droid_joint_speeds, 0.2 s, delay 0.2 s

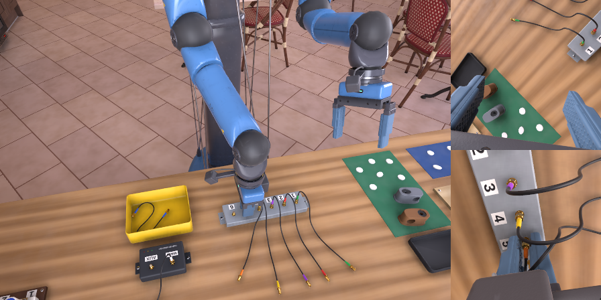R joints -7 22 52 0 -74 -75, 538 -157 37, 0 0 -100, 99 -14 0, 14. L joints -14 9 102 0 -86 125, 566 99 233, 41 -10 -91, -85 -39 -35, 94. Torso joints 845. Camera 924 -349 688, -66 23 -71, 34 94 -1

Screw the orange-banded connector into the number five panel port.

[0.00, 0.00, 0.00, 0.00, 0.00, 0.00, 0.93, 0.00, 0.00, 0.00, 0.00, 0.00, 0.00, 0.00, 0.000]
